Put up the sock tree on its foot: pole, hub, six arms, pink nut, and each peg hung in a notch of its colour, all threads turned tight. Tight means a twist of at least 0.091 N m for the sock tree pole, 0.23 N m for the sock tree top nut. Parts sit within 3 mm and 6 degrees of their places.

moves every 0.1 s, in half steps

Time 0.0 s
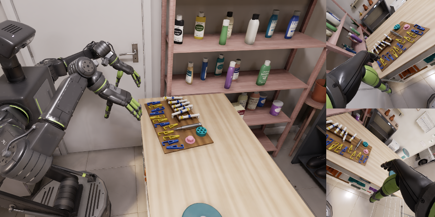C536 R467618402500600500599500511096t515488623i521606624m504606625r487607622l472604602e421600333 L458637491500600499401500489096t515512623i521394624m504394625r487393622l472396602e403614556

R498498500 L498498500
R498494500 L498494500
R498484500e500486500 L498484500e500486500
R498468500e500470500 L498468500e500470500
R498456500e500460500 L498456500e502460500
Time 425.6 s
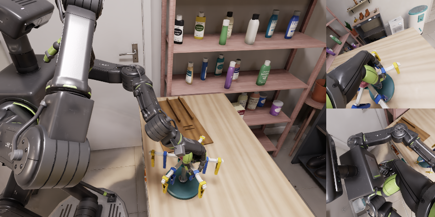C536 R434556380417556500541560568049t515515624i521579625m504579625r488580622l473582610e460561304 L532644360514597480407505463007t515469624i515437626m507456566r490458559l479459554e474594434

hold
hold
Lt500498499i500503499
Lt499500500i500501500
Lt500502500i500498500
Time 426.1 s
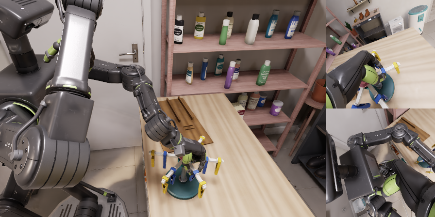C536 R434556380417556500541560568049t515515624i521579625m504579625r488580622l473582610e460561304 L532644360514597480407505463008t515470624i515437626m507456566r490458559l479459554e474594434

Lt500504500i500496500
Li500496500
Lt500502500m500500501r500500501l500500501
Lm500500502r500500502
Lm500499504l500501502
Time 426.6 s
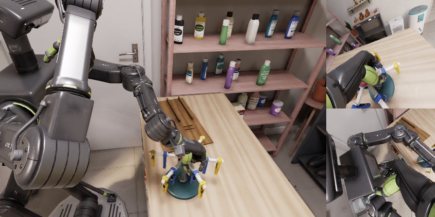C536 R434556380417556500541560568049t515515624i521579625m504579625r488580622l473582610e460561304 L532644360514597480407505463014t515473624i515433626m507456567r490458560l478459554e474594434

Lm500499504r500500502
Lr500500502l500500502
L498492502m499500502l500500502
L498484502t500501500m499500502r500500502
L496478503r500500502l500500502
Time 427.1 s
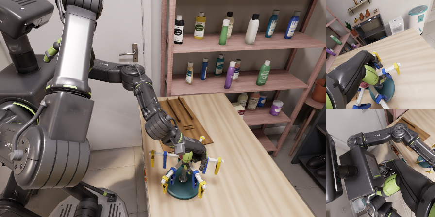C536 R434556380417556500541560568049t515515624i521579625m504579625r488580622l473582610e460561304 L532642360514597480407506463014t515473624i515432626m506456572r490458563l478460557e474594434

L496478503m500500502
L498482502r500500502
L498490502l501501501
Lm500501501r500501501
Lr500501501
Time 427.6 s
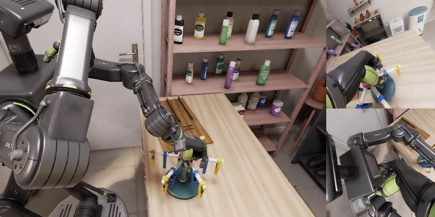C536 R434556380417556500541560568049t515515624i521579625m504579625r488580622l473582610e460561304 L532640360514597480407505463015t515474624i515432626m506456574r490459565l479461559e474592434

hold
hold
Lt500503501i500496501m500500503
Lt500514502i501484502m499498518
Lt500527502i504472501m498478541
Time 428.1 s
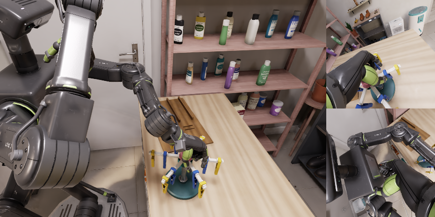C536 R434556380417556500541560568049t515515624i521579625m504579625r488580622l473582610e460561304 L532640360514597480407505463027t515482626i516422628m506457585r490459566l479461559e474592434

Lt500533499i504469498m498453547
Lt500525496i507478496m499441531
Lm502462511
Lm502478500
hold
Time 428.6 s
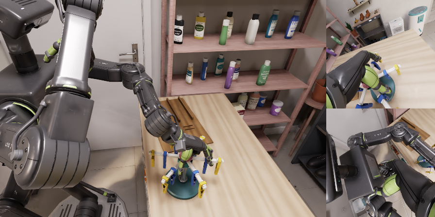C536 R434556380417556500541560568049t515515624i521579625m504579625r488580622l473582610e460561304 L532640360514597480407505463096t515512623i523399626m506397626r490459566l479461559e474592434

hold
hold
hold
hold
hold
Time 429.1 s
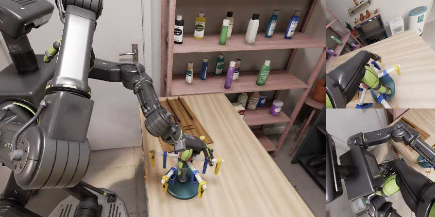C536 R434556380417556500541560568049t515515624i521579625m504579625r488580622l473582610e460561304 L532640360514597480407505463096t515512623i523399626m506394625r490459566l479461559e474592434

hold
hold
hold
hold
hold
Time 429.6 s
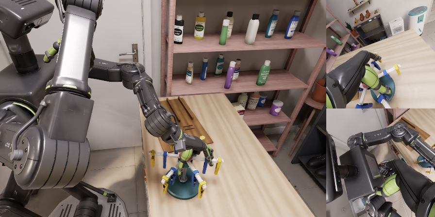C536 R434556380417556500541560568049t515515624i521579625m504579625r488580622l473582610e460561304 L532640360514597480407505463096t515512623i523399626m506394625r490459566l479461559e474592434

hold
hold
hold
hold
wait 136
L492488514503506504500t500490502i501505500m500506500
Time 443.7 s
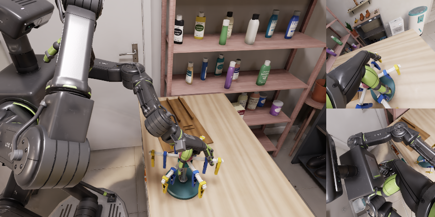C536 R434556380417556500541560568049t515515624i521579625m504579625r488580622l473582610e460561304 L532640360514597480407505463096t515512623i523396625m506394625r490459566l479461559e474592434

L487480529509514506500t500482502i501512500m500512500e508480529
L484476542514522508500t500483501m500512500e511476545
L479476549518526509500t500488500m500512500e510476549
L477472551520528510500t500487500i500508499m500512500e507476547
L479472547520528508500t500491500i500513500m500512500e504478544
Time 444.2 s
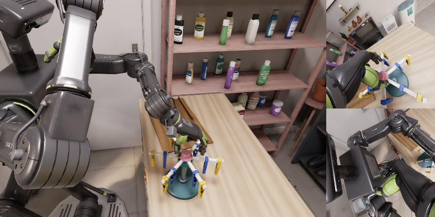C536 R434556381417556500541560568049t515515624i521579625m504579625r488580622l473582610e460561304 L527634373503600494401502486061t515489624i524412625m506413625r490459566l479461559e477586446

L484490534513520506500t500492500i500513500m500512500e503488528
L490510520507510505500i500506500m501506500
L496510509502504502500i500505500m501505500
Lt500498500m500504500
Li500502500m500502500
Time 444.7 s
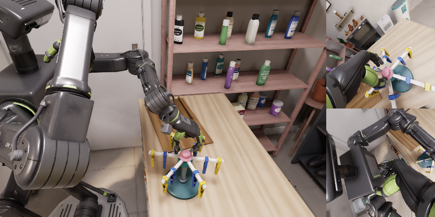C536 R434556380417556500541560568049t515515624i521579625m504579625r488580622l473582610e459562304 L526635376500600499400500493044t515483624i524424625m506424625r490459566l479461559e478585450

Lt500498500i500501500m500502500
L498500502t501497500i499502500m500502500
L499508504502500500500t501498500i500501500m500501500
L499516504t501500500
L498518502t500501500
L496518503
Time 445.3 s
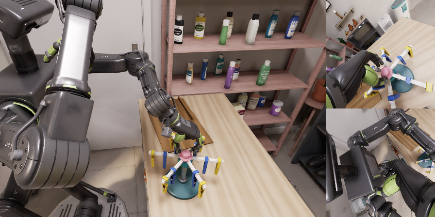C536 R434556380417556500541560568049t515515624i521579625m504579625r488580622l473582610e459562304 L526638377500600500400500493041t515481624i524425625m506425625r490459566l479461559e478587450

L496516503
L498514502
L498508502
hold
hold
Lt500495500i500505500m500505500
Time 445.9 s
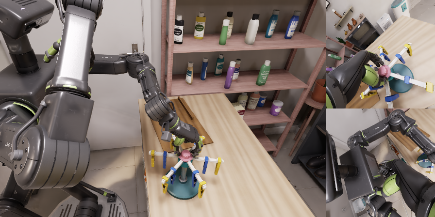C536 R434556380417556500541560568049t515515624i521579625m504579625r488580622l473582610e459561304 L526641377500600500400500493041t515481624i524425625m506425625r490459566l479461559e478589450

hold
Li500505500m500505500
Lt500496500i500505500m500505500
Lt500496500i500505500m500505500
Lt500496500i500505500m500505500
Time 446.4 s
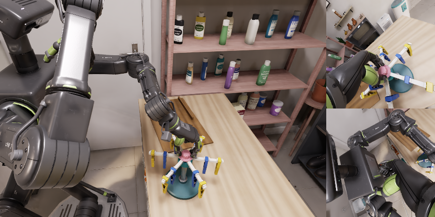C536 R434556380417556500541560568049t515515624i521579625m504579625r488580622l473582610e459562304 L526641377500600500400500493029t515476625i524432625m506433625r490459566l479461559e478589450

Lt500494499i499503499m500503499
Lt502478493i498510497m499510496r500500498l500500498
Lt504463485i497517494m499516492r500500497
Lt504460482i497520493m499519491l501500497
L498498502t505460482i497522492m499520491r500500497
L498502502500502500500r500500497l501499498
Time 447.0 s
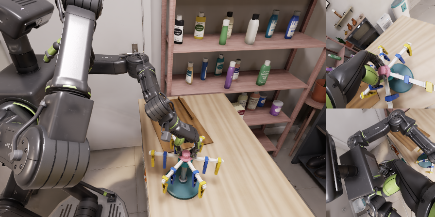C536 R434556380417556500541560568049t515515624i521579625m504579625r488580622l473582610e459562304 L526642377500600500400500493024t515473624i524434625m505434625r490460563l479461556e478589450

L498506502500504500500m500520491l500500498
L498510502500508500500r500500497l500500498e501520506
L498512502500512500500e502526510
L498512502500516500500r500499497l500499498e500518512
L498512500500520500500e501512516
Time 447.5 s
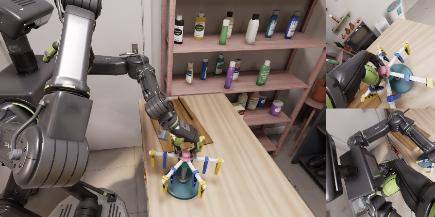C536 R433556381417556500541560568049t515515624i521579625m504579625r488580622l473582610e460562304 L526642377501600500400501502024t517473624i524434625m505435625r491459559l479460553e478591453

L498512500500522502500
L498510498500522502500t501460482m500518492r499499498l500499498
L496510499500522500500
L496510499500524500500
L498510498500524502500t497460482r500499499
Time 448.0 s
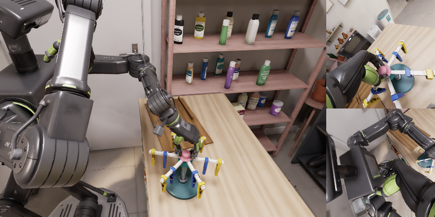C536 R434556381417556500541560568049t515515624i521579625m504579625r488580622l473582610e460562304 L526642377501600500402501522023t521473624i523434625m505437625r490458556l478459551e478592458

L495510497500522502500
L495510497500518500500
L495510497498514500500t493460481m501515492r500499500
L495510495498510500500
L495510495500510500500t491460481m501515493
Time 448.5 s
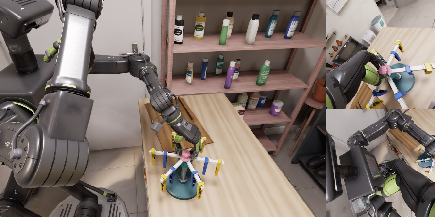C536 R434556381417556500541560568049t515515624i521579625m504579625r488580622l473582610e460562304 L526642377501600499406501534023t523473624i523434625m505437624r490457556l478459551e478593460

L495510495500512502500
L498498500500498500500t489461482
hold
hold
Lt488460481
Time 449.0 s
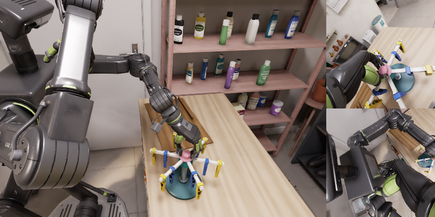C536 R434556380417556500541560568049t515515624i521579625m504579625r488580622l473582610e459562304 L526642377501600500405501533023t522473624i523433625m506436625r490457556l478459551e478593460

hold
Lt495473490i499514495m500511495
Lt497494499i500504499m500503499
Lt500502500i500499500m500499500
Lt499504500i499497500m500496500
Lt498506500i499494500m500492500r500501501l500500501
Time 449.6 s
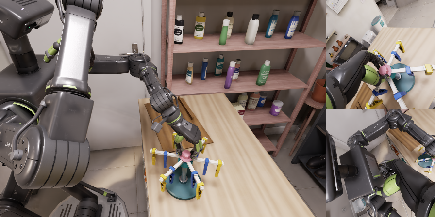C536 R434556380417556500541560568049t515515624i521579625m504579625r488580622l473582610e459562304 L526642377501600500406501533028t523476624i524431625m506435625r490457556l478459551e478593460

Lt495508500i500490500m500488500r500502504l500501503
Lt494506500i500494500r500501503
Lt495502500i500498500m501496500r500501506l501502505
Ll500501504
Lt498499500r500501503l500500503
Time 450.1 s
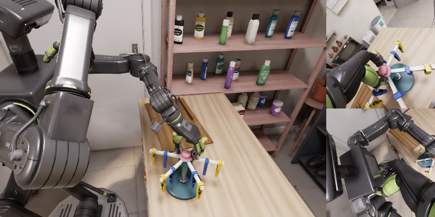C536 R434556380417556500541560568049t515515624i521579625m504579625r488580622l473582610e459562304 L526642377501600499406501534043t516482624i523424625m506424625r490459562l478461556e478593460

L498494502r500500502l500500503
L498482502r500500502
L497466505
L494450513r500500502
L492438524
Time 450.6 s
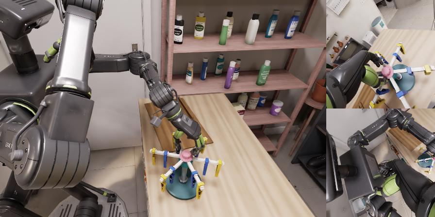C536 R434556380417556500541560568049t515515624i521579625m504579625r488580622l473582610e459562304 L526635378501600499406501534042t515482624i523424625m507425625r490459565l478461559e478590462

L489430539r500501501
L485428550e492460544
L483432550
L486442542
L490458531
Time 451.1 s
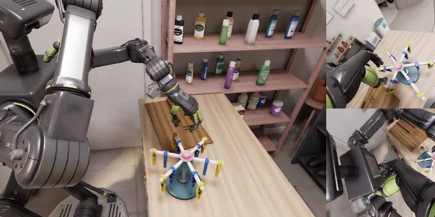C536 R434556381417556500541560568049t515515624i521579625m504579625r488580622l473582610e459562304 L523618389502600499406502534042t515482624i523424625m507425625r490460566l478461559e476581472

L494474520
L496488509
hold
hold
hold
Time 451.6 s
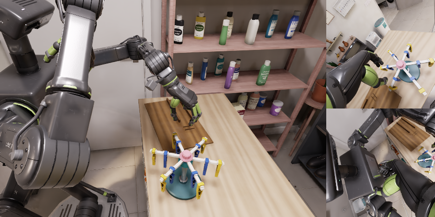C536 R434556380417556500541560568049t515515624i521579625m504579625r488580622l473582610e459562304 L522615392501600500406501534042t515482624i523424625m507425625r490460566l478461559e476579474

hold
hold
hold
hold
hold
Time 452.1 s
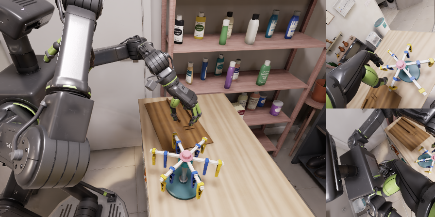C536 R434556380417556500541560568049t515515624i521579625m504579625r488580622l473582610e459562304 L522615392501600500406501534042t515482624i523424625m507425625r490460566l478461559e476579474

done
